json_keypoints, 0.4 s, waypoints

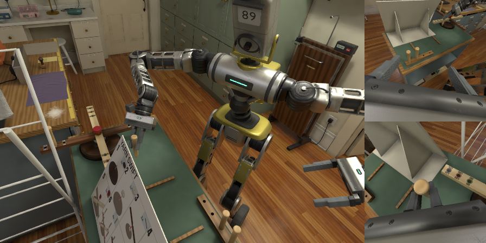R 498 -199 170, 64 25 -72, 37 -93 0, 17. L 351 365 285, 41 -77 -49, -90 -43 -7, 110. Base. Camera 873 288 783, -63 -45 -63, -62 79 5
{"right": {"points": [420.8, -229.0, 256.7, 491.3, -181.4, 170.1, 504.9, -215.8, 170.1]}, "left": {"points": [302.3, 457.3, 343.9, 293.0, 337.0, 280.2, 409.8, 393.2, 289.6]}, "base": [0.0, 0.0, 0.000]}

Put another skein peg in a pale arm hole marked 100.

{"right": {"points": [397.3, -358.7, 269.1, 479.4, -342.1, 182.5, 480.9, -362.1, 182.5]}, "left": {"points": [302.6, 457.2, 344.1, 293.3, 336.9, 280.4, 410.1, 393.1, 289.8]}}
